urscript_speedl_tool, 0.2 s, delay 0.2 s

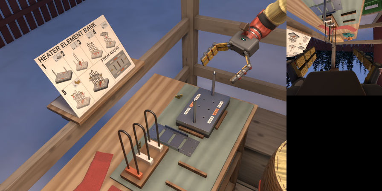R 199 602 774, -76 42 -50, 57 7 -82, 132. Camera 936, -8 66 75, 99 12 0

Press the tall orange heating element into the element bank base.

speedl(in_tool([-0.035, -0.003, 0.076, 0.04, 0.21, -0.45]), a=5)
rq_move(77)
